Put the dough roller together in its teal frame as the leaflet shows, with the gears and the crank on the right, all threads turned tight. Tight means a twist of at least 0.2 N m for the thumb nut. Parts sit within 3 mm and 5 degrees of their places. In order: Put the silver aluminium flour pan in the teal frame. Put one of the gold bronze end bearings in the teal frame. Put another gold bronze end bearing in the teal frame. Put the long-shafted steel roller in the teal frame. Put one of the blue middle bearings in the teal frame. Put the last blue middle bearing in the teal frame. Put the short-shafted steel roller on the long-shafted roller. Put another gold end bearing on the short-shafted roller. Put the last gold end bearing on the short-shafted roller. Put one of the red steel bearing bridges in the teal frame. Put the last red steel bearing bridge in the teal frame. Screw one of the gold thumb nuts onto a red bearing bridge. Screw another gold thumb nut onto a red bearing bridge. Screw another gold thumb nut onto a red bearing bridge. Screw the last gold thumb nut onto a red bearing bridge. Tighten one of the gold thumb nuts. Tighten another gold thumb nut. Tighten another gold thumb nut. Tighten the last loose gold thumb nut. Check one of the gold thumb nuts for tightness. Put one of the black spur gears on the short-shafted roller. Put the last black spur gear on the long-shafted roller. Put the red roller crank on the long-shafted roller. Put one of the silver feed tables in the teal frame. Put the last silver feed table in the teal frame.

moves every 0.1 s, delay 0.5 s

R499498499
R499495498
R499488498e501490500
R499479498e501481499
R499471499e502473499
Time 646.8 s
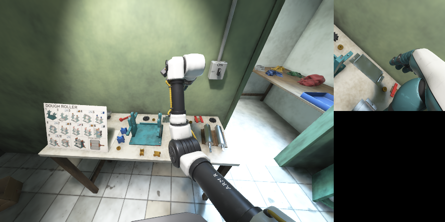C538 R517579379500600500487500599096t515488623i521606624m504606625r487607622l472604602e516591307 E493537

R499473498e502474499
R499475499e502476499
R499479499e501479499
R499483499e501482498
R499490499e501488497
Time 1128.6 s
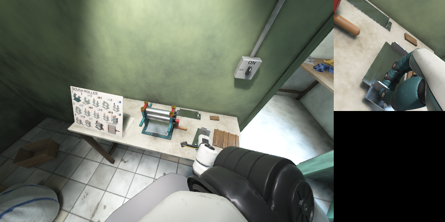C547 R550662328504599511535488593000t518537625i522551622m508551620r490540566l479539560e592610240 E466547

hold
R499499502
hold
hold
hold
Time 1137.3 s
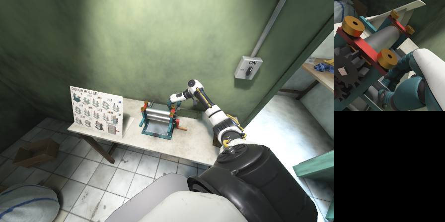C548 R509644389473596499404473499003t518535625i522554623m508552620r490540566l479539560e566605316 E466547

R500498499i499499500
R501492499
R503485499t501498501
R507474499t501500500
R508469498t500499500i501500500m500502501
R505477498t498500500i501504501m501505503
R501490498t497500500i502506502m500507504
Rm500506504
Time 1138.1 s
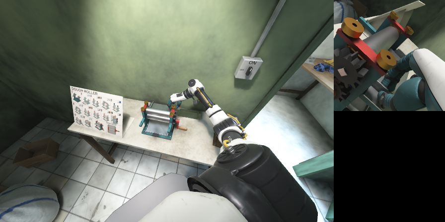C548 R510643389473596500404473499006t518532624i521555623m508552620r490540566l479539560e567604316 E466547

Ri501504501m498504502
Rm498503501
R510498499500501499500t499498500i500503500m499504501
R528497500500504499500
R541503498500507498500i500502500
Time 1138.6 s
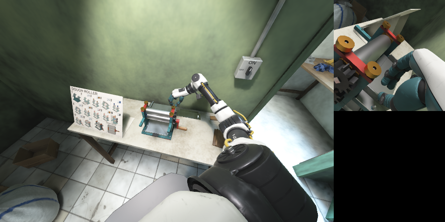C548 R512634389473596500404473499011t517532625i523558625m508558623r490540566l479539560e572600317 E466547

R542513492499509496500
R538522486499511495500
R533526482499513495500
R529529481499513495500
R527532481499513495500
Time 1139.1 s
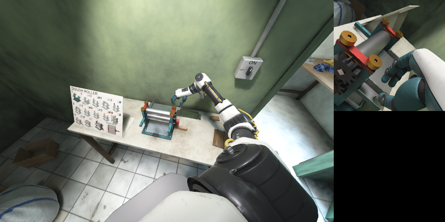C548 R520634389474597500403474503017t515530625i523562625m507563625r490540566l479539560e576597316 E466547

R525535482499512495500
R523537483500511495500
R516529487500508497500
R508514493
hold
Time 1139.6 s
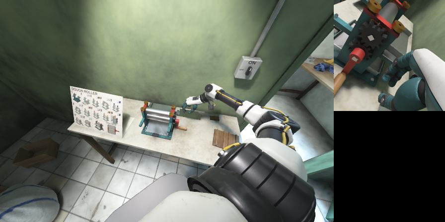C548 R538647383483598503404482523018t515530625i523563625m507563625r490540566l479539560e595583307 E466547

R499498499500500499500
hold
hold
hold
B498497502
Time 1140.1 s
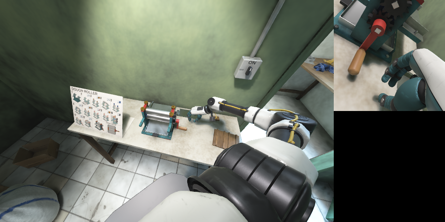C548 R547661377488599504408487537018t515530625i523563625m507563625r490540566l479539560e601578302 E466547

B493492506
B488486510
B485481513
B482477516
B479474518
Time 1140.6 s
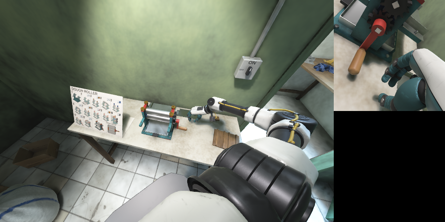C548 R547661377489599504408488537018t515530625i523563625m507563625r490540566l479539560e601578302 E466547

B477472520
B476471520
R498498499 B477472520
B478473519
B481476517
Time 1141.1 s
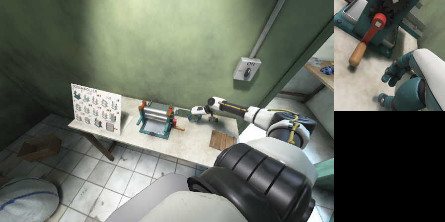C548 R547661377489599504408488537018t515530625i523563625m507563625r490540566l479539560e600578302 E466547

B483480514
B487485511
B492490507
hold
hold
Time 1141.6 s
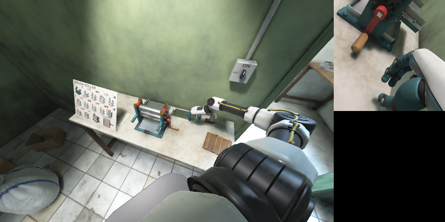C548 R546661377489599504408488537018t515530625i523563625m507563625r490540566l479539560e599578302 E466547

hold
hold
hold
hold
hold
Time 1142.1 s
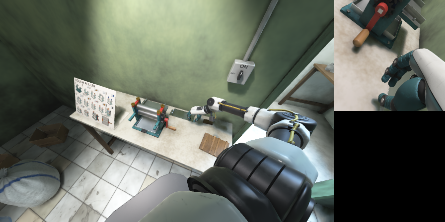C548 R546661377489599504408488537018t515530625i523563625m507563625r490540566l479539560e600578302 E466547

hold
hold
R503501511501500501500
R507504522501500502500
R506506527500500501500
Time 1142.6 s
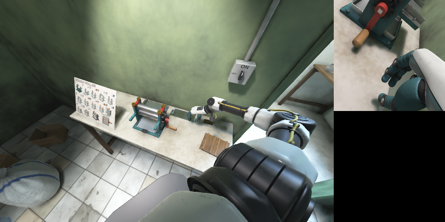C548 R547661377489599504408488537018t515530625i523563625m507563625r490540566l479539560e601578302 E466547

R504505526499500498500
R501502516
hold
hold
hold
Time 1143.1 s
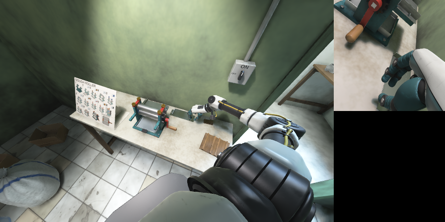C548 R549662383487599505408486536018t515530625i523563625m507563625r490540566l479539560e598585302 E466547

R500498499
R500503504
R500511511
R499517511
R499519507
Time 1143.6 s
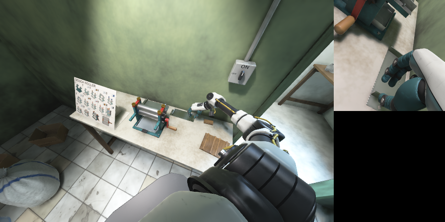C548 R550664388489599504408488537018t515530625i523563625m507563625r490540566l479539560e590594305 E466547

R499519502
R499518499
R499513498
hold
R499501498
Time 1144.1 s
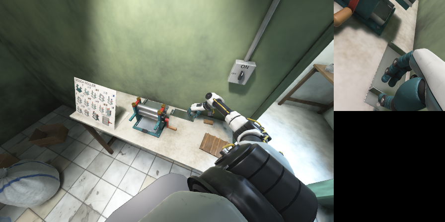C548 R550669392489599504408488537018t515530625i523563625m507563625r490540566l479539560e584599307 E466547

hold
hold
Ri498489497m498488495
Rt500507500i498487495m498488494
Rt503520496i498488495m499488494
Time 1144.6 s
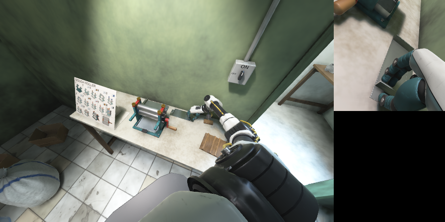C548 R550676393489599504408488536018t515530624i523563625m507563625r490540566l479539560e577603310 E466547

Ri498488494m500488493
Ri498488494m500489493
Rm500489493
Ri499488494m501489493
Ri500489494
hold
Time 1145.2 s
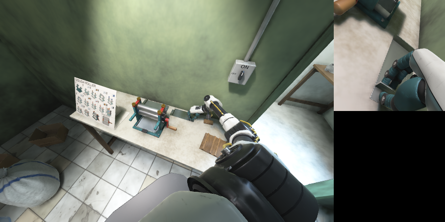C548 R550676393489599504408488536002t515537624i522554622m505554621r490540566l479539560e577604310 E466547

hold
R500493499
R501485498
R500475497501501501500
R498470493
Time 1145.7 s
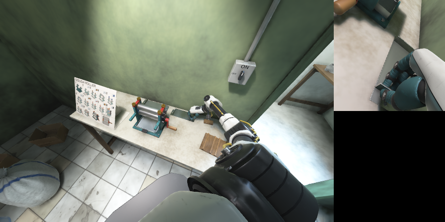C548 R550676393489599504408488536000t515538624i520551621m503551620r490540566l479539560e577604310 E466547

R492466488501500500500
R489466484
R490477486
R495490493
hold
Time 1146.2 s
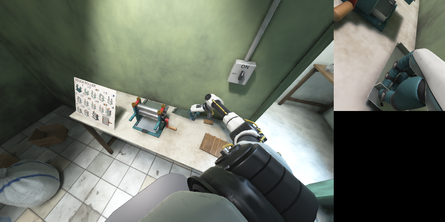C548 R550670392489599504408488537000t518537625i521551621m503549619r490540566l479539560e581601308 E466547

R500498501500500501500
R499498500
hold
hold
R501504497504497500500m501494495
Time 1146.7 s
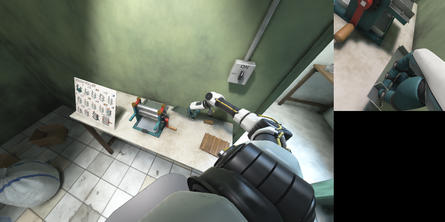C548 R547660387489599505408488537000t518536625i521551621m504548618r490540566l479539560e593591304 E466547

R502511496508493500500t498515495m501493495
R503514495510492499500m501492494
R503514495510492499500t497515495
R503514495510492499500
R503514496510491499500
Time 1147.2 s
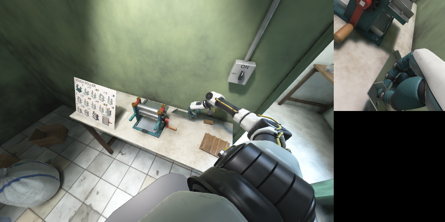C548 R547660387489599505408488536000t520536625i521551621m504547617r490540566l479539560e593591304 E466547

R503514495510491499500
R503513495509492499500
R502508496506495500500
hold
hold
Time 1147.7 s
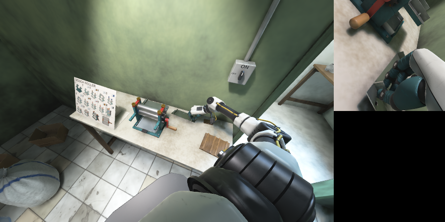C548 R549668386488597520403484520000t520536625i521551621m505546617r490540566l479539560e593594302 E466547

hold
R499498500501499499500
R500499500502498499500
R501499500503496499500
R501499500504495498500
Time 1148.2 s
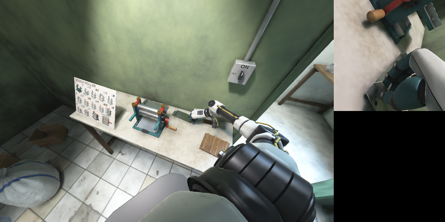C548 R550673385486595529402483509000t520536625i521551621m505545616r490540566l479539560e592596300 E466547

R501500500504496498500
R501500500504496499500
R502499500504496499500
R501499501504496498500
R501500500503496498500
R499500499
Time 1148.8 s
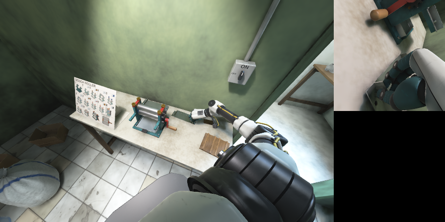C548 R551673386487594532401485504000t520536625i521551621m505545616r490540566l479539560e592597301 E466547

R499500499
R499500499
R500500499
hold
hold
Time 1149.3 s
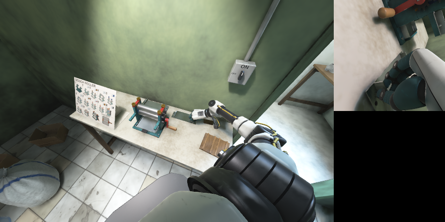C548 R552674387487592537401488496000t520536625i521551621m505546616r490540566l479539560e591597301 E466547

R499500499t498512496i500492496m500495496
Rt499504499i500497499m500498499
Rt500499500i500501500m500501500
Rt500497500i500503501m500503501
Rt500497500i500503500m500504501
Rt500497500
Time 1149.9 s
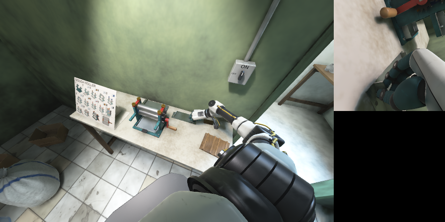C548 R552675387487592537401488495000t520535625i521551620m505546616r490540566l479539560e590598301 E466547

R499499499t500497500m499500500
Rt500497500i499498499
Rt500497500i499495499
R499497500t501497501
R499495499t501497501i500497500
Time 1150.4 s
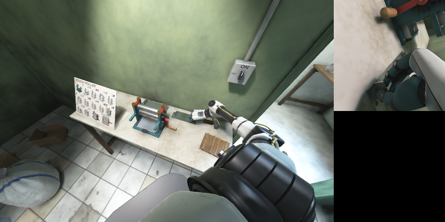C548 R552675387487592537401488495002t520534625i521554621m505549617r490540566l479539560e590598301 E466547

R500491499i500498500
R500488499499501500500t500501500
R500488500495505501500i500498500
R501490500490510502500t499498500i501501501m501502502
R502492501488512503500t497499500i502507503m501508505
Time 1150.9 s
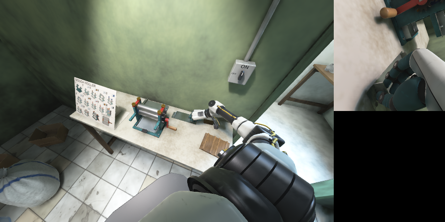C548 R552675387487592537401488496004t520531625i520551620m504548617r490540566l479539560e590598301 E466547

R502493501487512503500t496500499i502510503m501511506
R502493501487512503500t496501499i502510503m501510505
R502493501487513503500m501507503
R503493501487513502500i501504501m501504502
R503493500488511502500t499500500
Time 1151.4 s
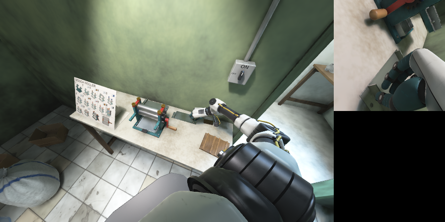C548 R552671386488595530401486506005t520530625i521550621m505549618r490540566l479539560e593595302 E466547

R502495500492507502500
R500497499
hold
hold
hold
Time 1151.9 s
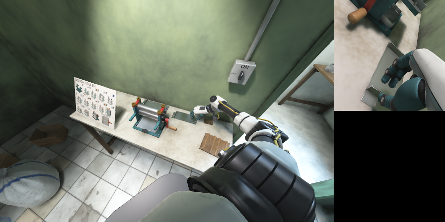C548 R554668387488599510406486531016t516530624i523562625m506562625r490540566l479539560e592594303 E466547

R498505500498499499500
R497512500496498499500
R496515499
R498512499
R499508499
R499506498
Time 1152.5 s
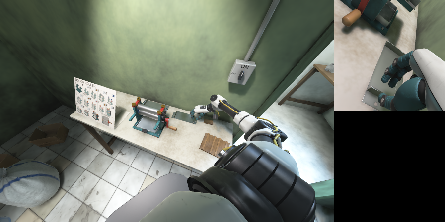C548 R554668387487599505408486535017t515530625i523562625m506562625r490540566l479539560e591594304 E466547

hold
hold
hold
hold
R499499499
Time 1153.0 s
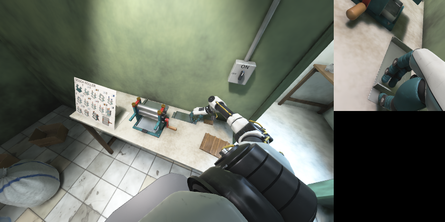C548 R554674387487599501407488534017t515530625i523562625m506562625r490540566l479539560e584600306 E466547

R499500499
R499500499
R499498499
Rt499501500
hold
hold
